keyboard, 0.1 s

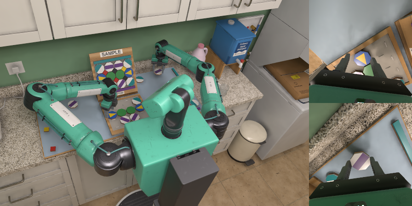R 152 1151 1382, 0 100 0, 100 0 -5, 55. L -140 1141 961, -1 100 0, 33 0 95, 62. Base. Camera 1207, 8 73 68, 99 -11 0

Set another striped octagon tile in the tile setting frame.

R> a3 r5 s24 e1 x9 L> a24 r2 s10 q2 x25
